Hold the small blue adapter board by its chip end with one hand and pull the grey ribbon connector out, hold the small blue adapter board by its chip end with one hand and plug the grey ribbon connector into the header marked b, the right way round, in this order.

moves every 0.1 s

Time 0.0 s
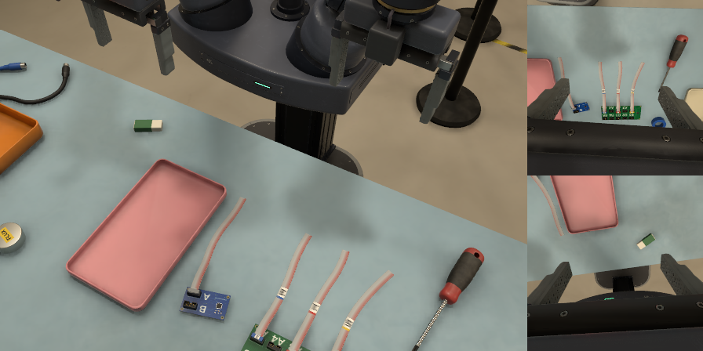C553 R454618391500600500416500555110e444549468 L536609359500600500584500445110e569546429

R500499501500500500460 L500499501500500500460
R502501496498499501460 L495502498502496501460
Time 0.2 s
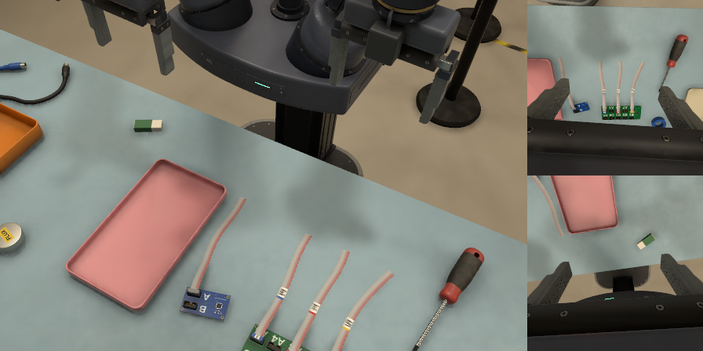C553 R454618391500600500416500555110e444549468 L535609358500600501584500446110e569546429

R504505488496498502460 L488507494505489502460
R507509479494497502500 L480512488508483503500
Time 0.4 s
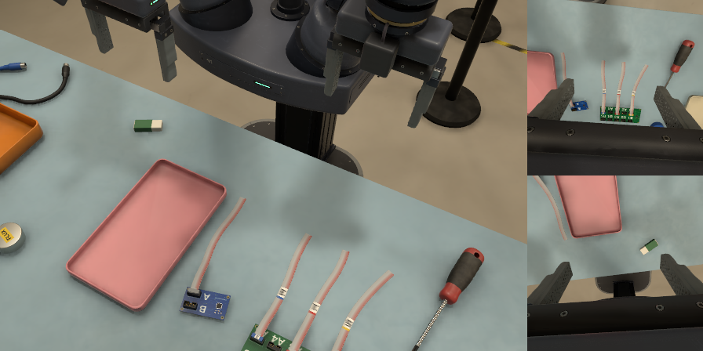C553 R455620387498600496415500553102e445549467 L532611356498600505589504455092e567546426

R509511472492496503500 L474516483510478504460
R511514467490495504460 L469520481511475505469
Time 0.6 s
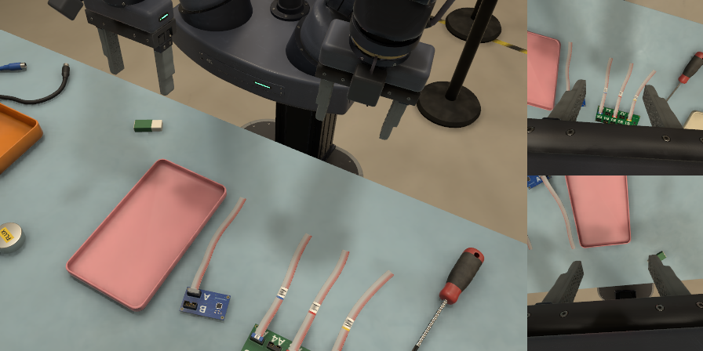C553 R457623380496599490413502550073e447551463 L526616352493599513596511473063e563547417

R512516465489495504460 L467523480511475505500
R512517465489495504460 L467525480512474505500
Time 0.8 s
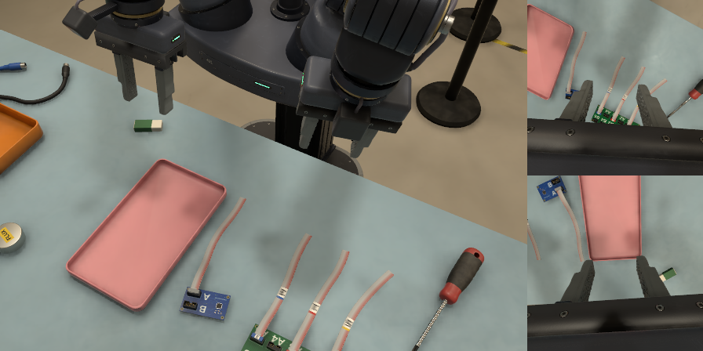C553 R460626372493598482411503546044e449552459 L518621347486597520599516493053e559550409

R512519464489495504474 L467527479512473506500
R512520465490495504500 L468528479512473506500
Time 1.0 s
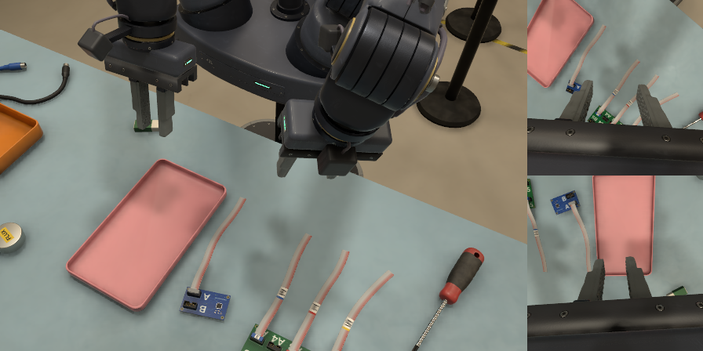C553 R462631364491596474410503543025e451555455 L511627342478594525597519515053e554554400

R512521466489495504500 L468530480512473505500
R511523466489495505500 L469532480512473505500
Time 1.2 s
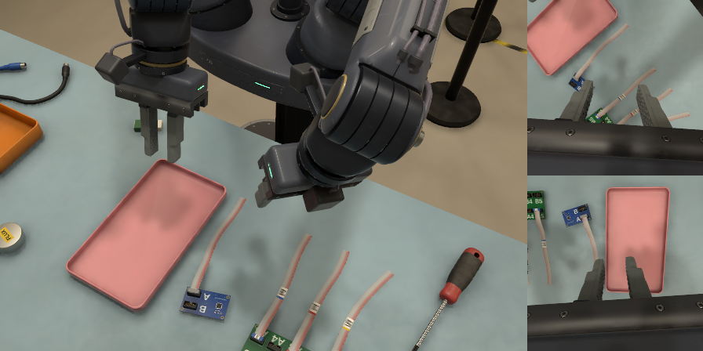C553 R465635358490594468408503540025e454558450 L506633339471591528593520531053e550559393

R510524469489495505500 L471532481511474506500
R510526470489495504500 L473534482511474506500
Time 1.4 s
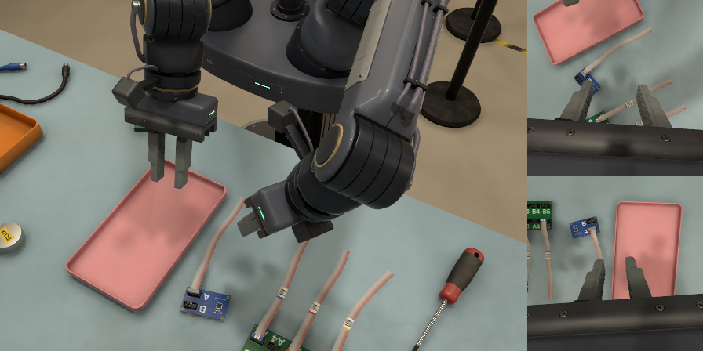C553 R468642349487590459406503535025e457561446 L498642333459586530581519555053e548564387

R511527471489495504500 L474536483512473505500
R509528472489495504500 L476537484512473505500
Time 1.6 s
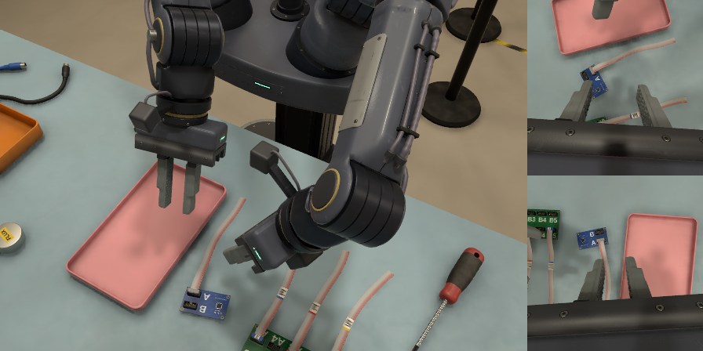C553 R470648342486586452405502531025e461565442 L492650329450582529567515572053e546570382

R509531474489495504500 L477538485511472506500
R507530478490495504500 L481536486511474505500
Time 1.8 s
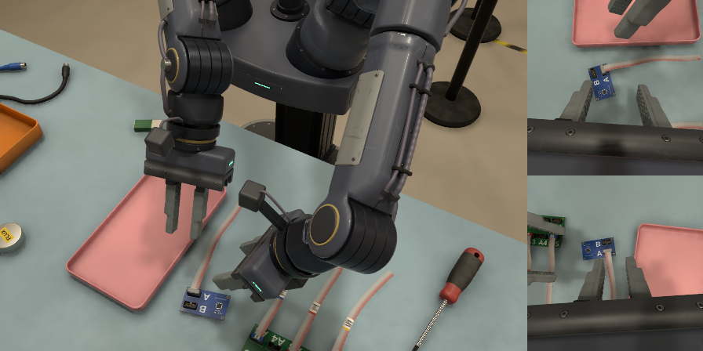C553 R472655336486582445404502527025e465569438 L488659325441577525550510586053e545575378

R506525483491495504500 L485531489510477504500
R503519488492496503500 L489525492508480504500
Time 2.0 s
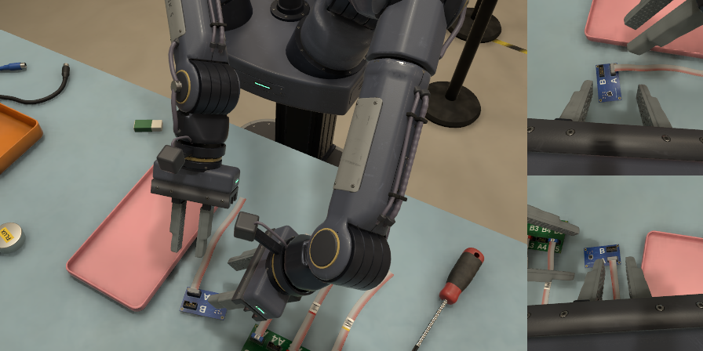C553 R473660332485578439403500524025e469573435 L485666323436574521535504593053e544580375

R503514492493497502500 L492517495507482504500
R501507496495498502500 L496509498505488502500
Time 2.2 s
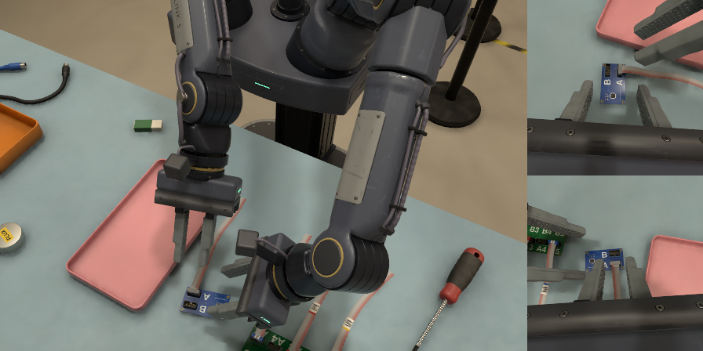C553 R474663331486575436402500522025e472575434 L483669322432571516523500597053e545582373

hold
L499499501499499500500
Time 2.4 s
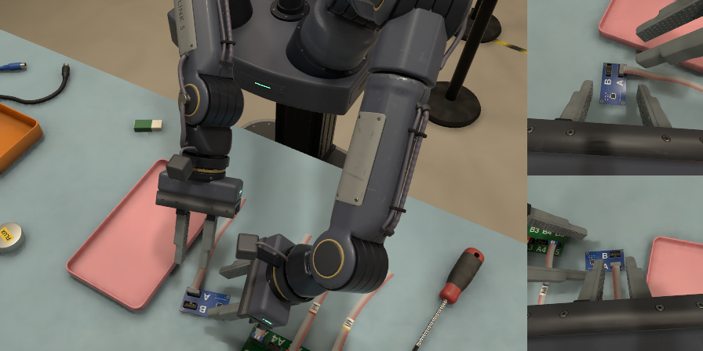C553 R474663330485574435402500522025e474576434 L483669322431571516522499598053e545582373

hold
R500499501
hold
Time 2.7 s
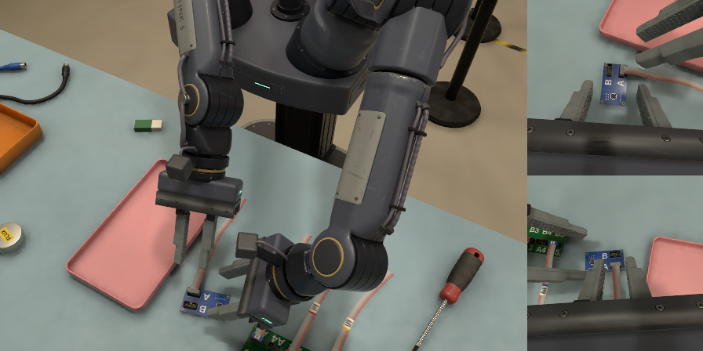C553 R474663330485574435402500522025e474576434 L483669322431571515521500598053e545582373

hold
R500499502 L499498502
L499497503
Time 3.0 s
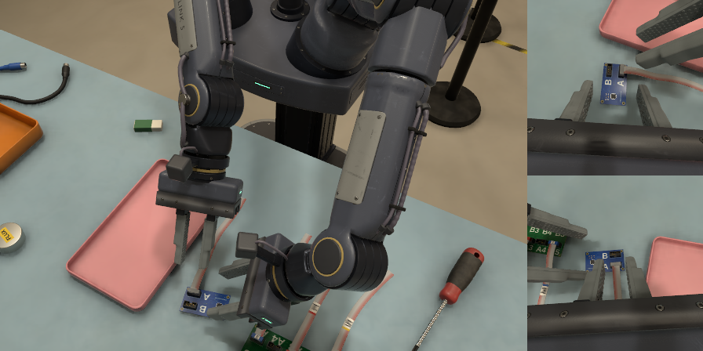C553 R474663330485574435402500522025e474576434 L483669322431571515521500598053e545582373

hold
R499498502 L500499501
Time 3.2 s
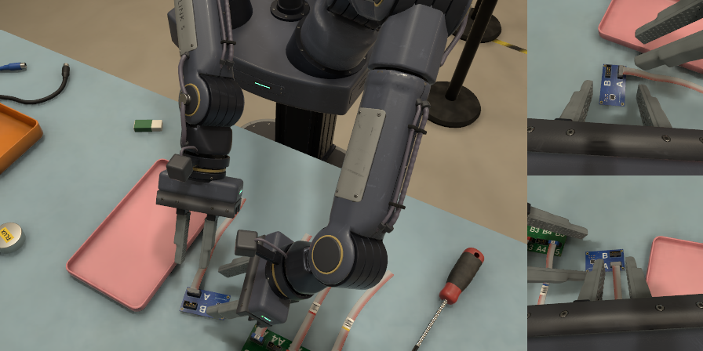C553 R474663331485574435402500522025e474576434 L483669322431571515521500598053e545581374

hold
R500500501 L499500501
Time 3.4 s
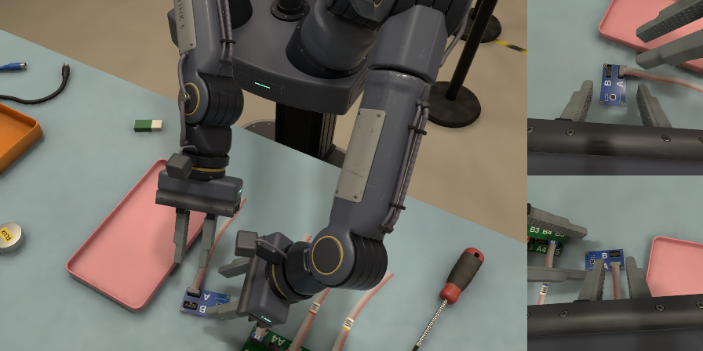C553 R473663331485574435402500522025e474575434 L483669322431571515521500598053e545581373

R499502498 L496502502
R498505495 L493505503
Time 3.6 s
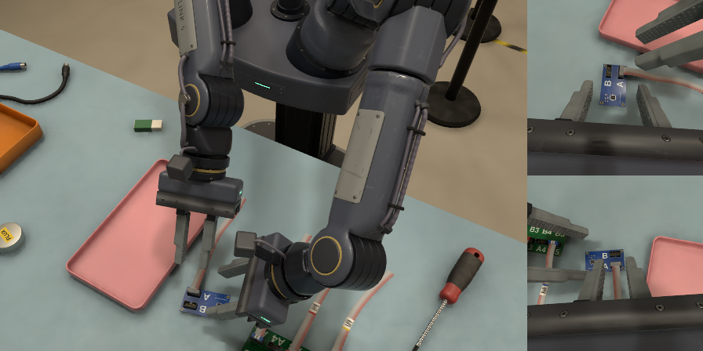C553 R473664330485574435402500522025e473576433 L482669322431571515521500598053e545582373

R498510492 L492511502
R498513490 L493517502
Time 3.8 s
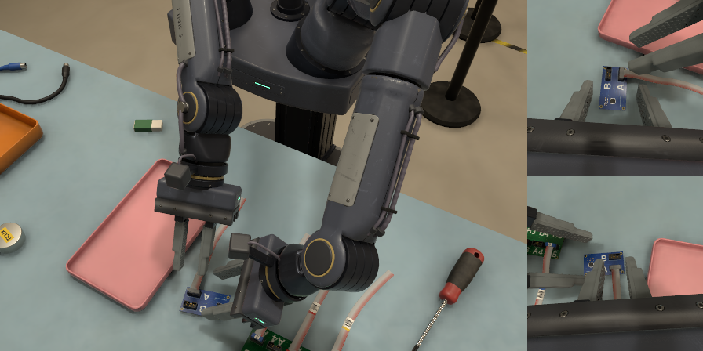C553 R473666328485574435402500522025e473579431 L480672322431571515521500598053e544583372

R499515491 L495520502500501500500
R498514494499501500500 L497518501
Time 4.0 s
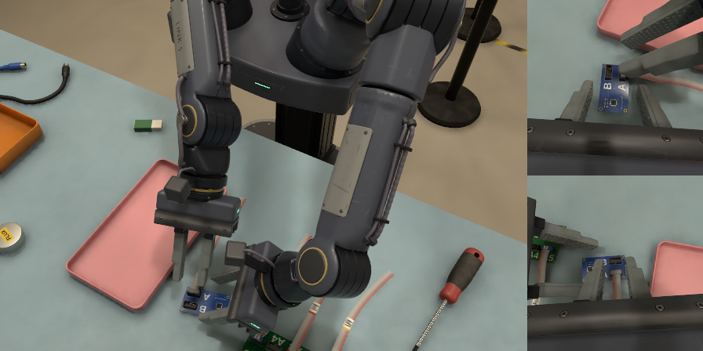C553 R473670326485575435402499522025e473582429 L479677322431571516522500598053e543586371

R499510498 L499513501
R500506501 L500507501
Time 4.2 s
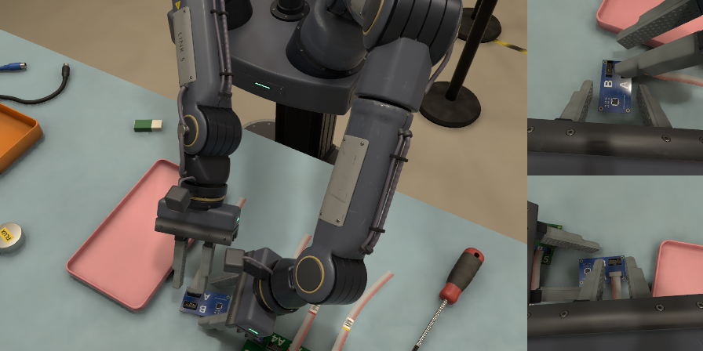C553 R472672325485574435403500523025e474584428 L479680322431571516522500597053e543588370

R500501501
L500500501
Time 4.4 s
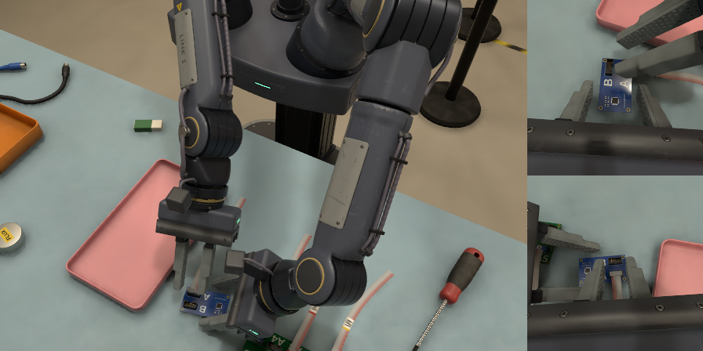C553 R473673325485574435403500522025e474585428 L479680322431571516522500597054e543589369

hold
hold
L500500501500500500460
L500500501500500500460
L500500502500500500460
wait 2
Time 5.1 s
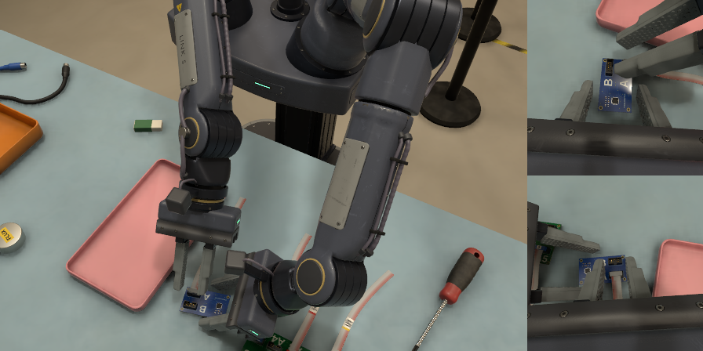C553 R472673325485574435403500522025e474585428 L479680322431571516523500597053e543589369

hold
hold
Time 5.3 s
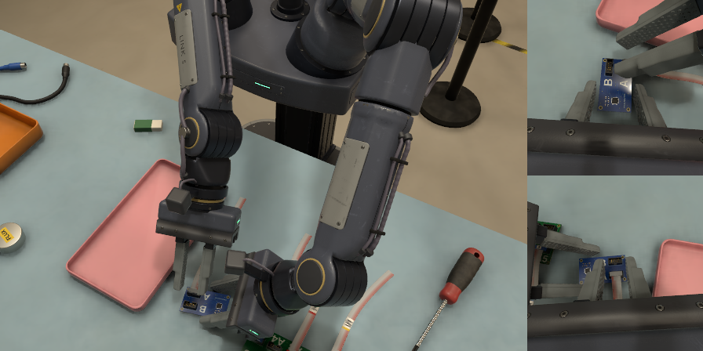C553 R472673325485574435403500522025e474585428 L479680322431571516523500597040e543589369

L500500501500499500460
L500501501
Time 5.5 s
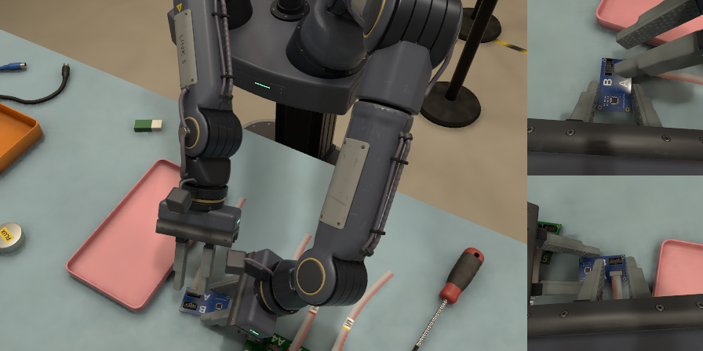C553 R472673325485574435403500522025e474585428 L479680322431571516522500597039e543589369

L500504501
L500507501
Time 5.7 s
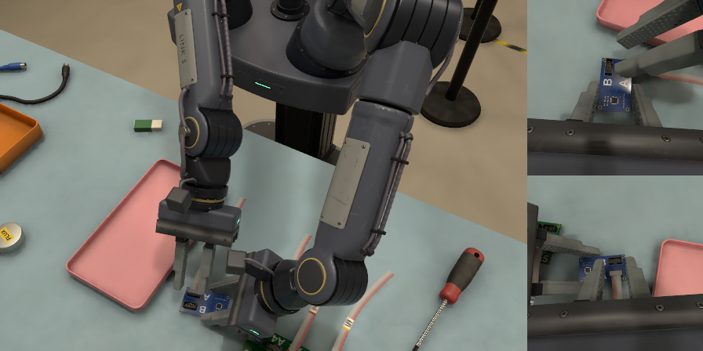C553 R472673325485574435403500522025e474585428 L479680322431570516522500598039e543589369

hold
hold
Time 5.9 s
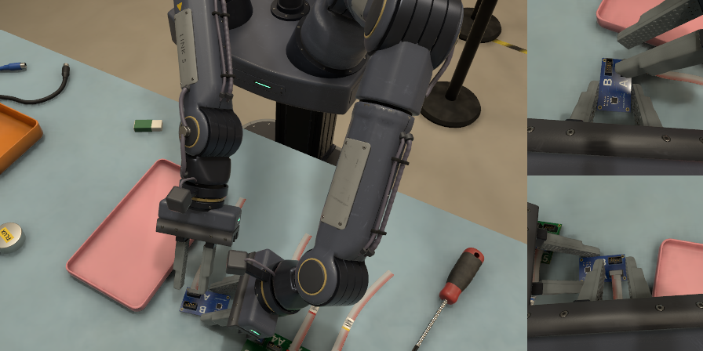C553 R473673325485574434403500522025e474585428 L479680322430570516522500598039e543589369

R500503501
R500506501
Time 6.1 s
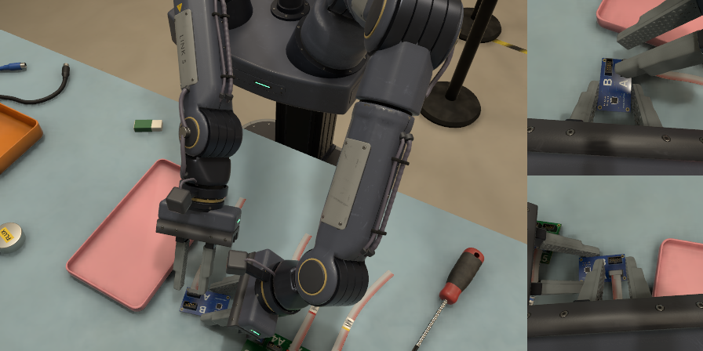C553 R472673325485574435403500522025e474585428 L479680322430570516522500598039e543589369

R500508501
R499506500
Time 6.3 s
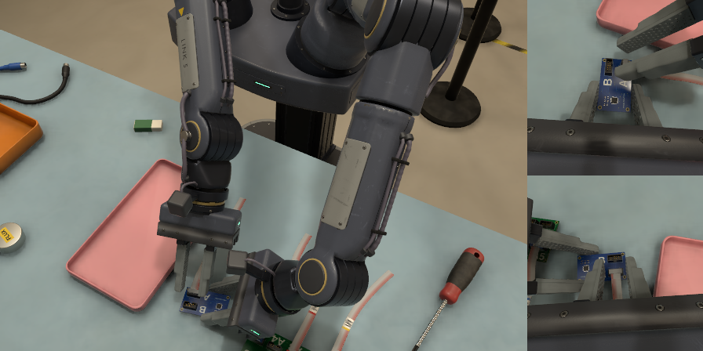C553 R472675325485574435403500523025e475587427 L479680322430570516522500598039e543589369

R500503500
hold
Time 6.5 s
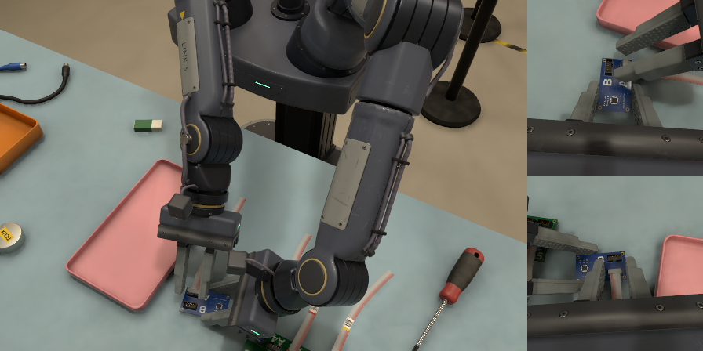C553 R472676325485574435403500523025e475587427 L479680322430570516522500598039e543589369

hold
hold
R500500501500500500475
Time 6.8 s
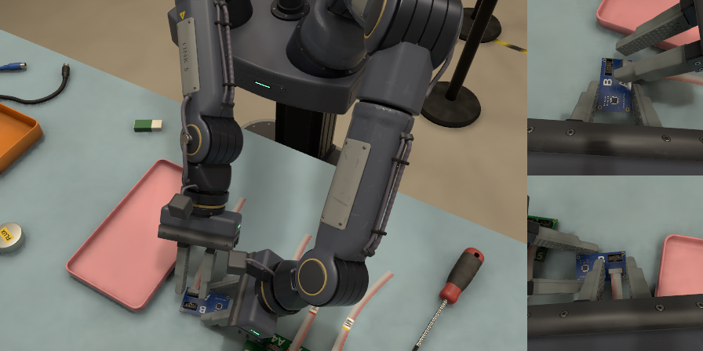C553 R473676325485574435403500522025e475587427 L479680322430570516522500598039e543590369

hold
R499499501
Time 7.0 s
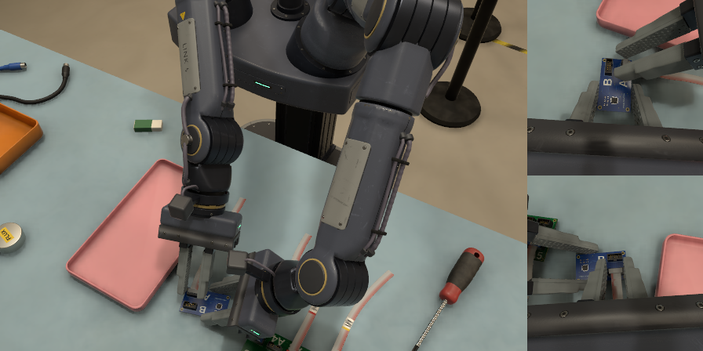C553 R473677325485574435403500523017e475587427 L479680322430570516522500598039e543590369

hold
hold
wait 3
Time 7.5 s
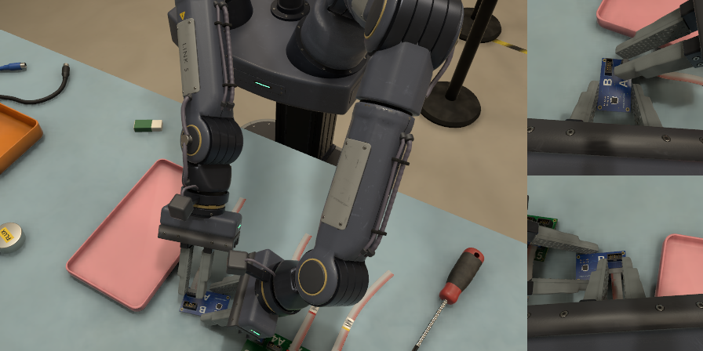C553 R473677325485574435403500522017e475587427 L479680322430570516522500598039e543589369

R499497501499500496500
R499496502499500493500
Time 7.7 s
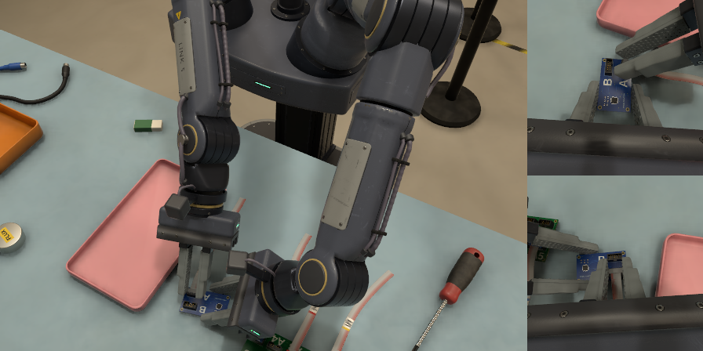C553 R473676325488574434403504522017e474587427 L479680322430570516522500598039e543589369

R500495502500500499500
R500495501501500507500
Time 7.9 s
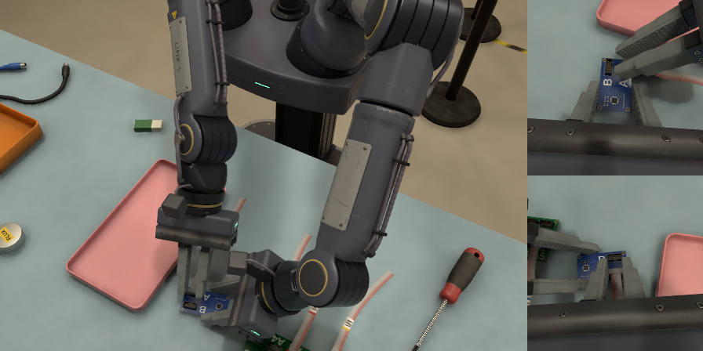C553 R473676325487574435403502522017e472587427 L479680322430569516522500598039e543590369

R501495501502500511500
R500496501502500510500 L500507501499500498500
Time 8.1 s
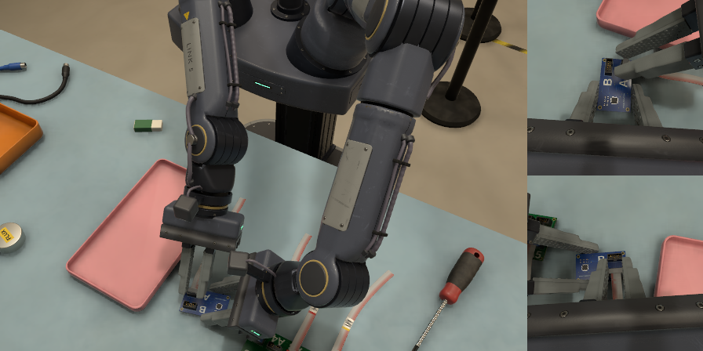C553 R473676325480574436403493522017e476588427 L479680322430569516522500598039e543590369

R500496501500500502500
R499496502497500493500
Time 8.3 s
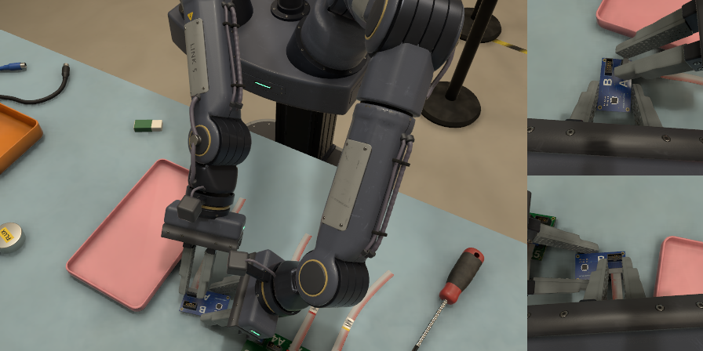C553 R473676325481574436403495522017e477588427 L479680322430570516522500597039e543590369

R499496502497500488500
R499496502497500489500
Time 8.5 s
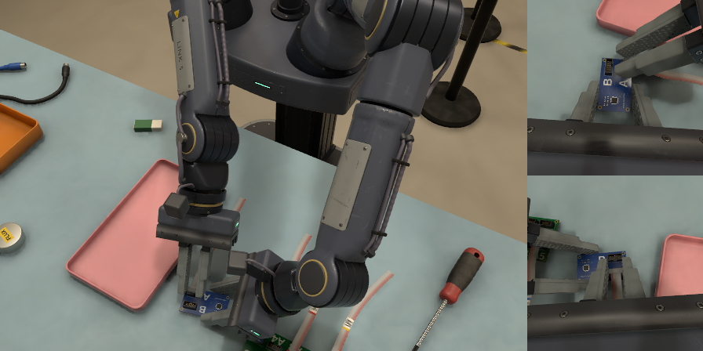C553 R472676325489574434403505522017e473586427 L479680322430570516522500597039e543590369

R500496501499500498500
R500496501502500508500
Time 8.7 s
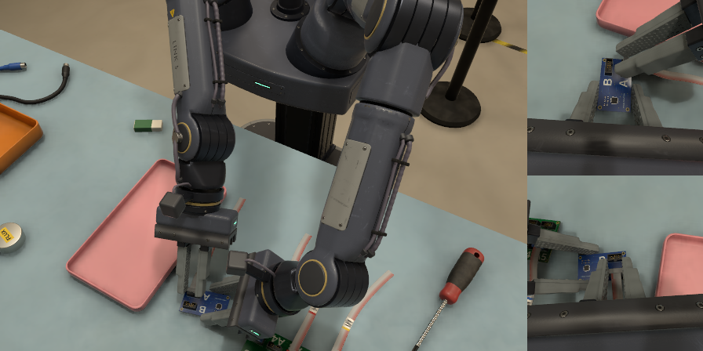C553 R472676325489574434403505522017e472586427 L479680322430570516522500597039e543590369

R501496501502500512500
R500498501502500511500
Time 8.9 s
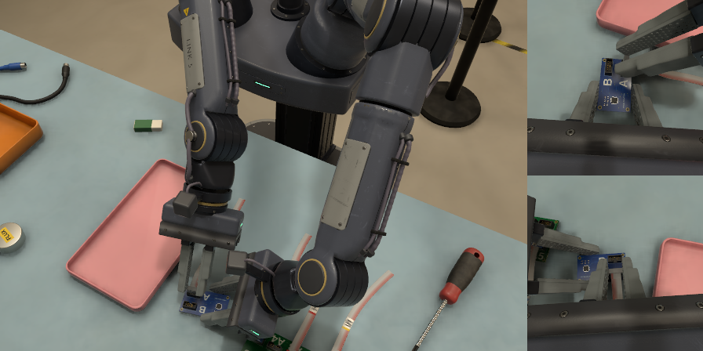C553 R473674325481574435403494522017e476587427 L479680322430570516522500598039e543590369

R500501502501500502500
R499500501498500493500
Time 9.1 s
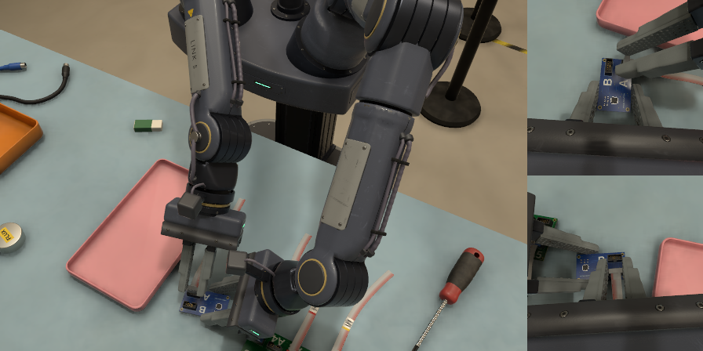C553 R473675325481574436403494522017e477587427 L479680322430570516522500598039e543590369

R499499501497500489500
R500499501498500490500 L500507502
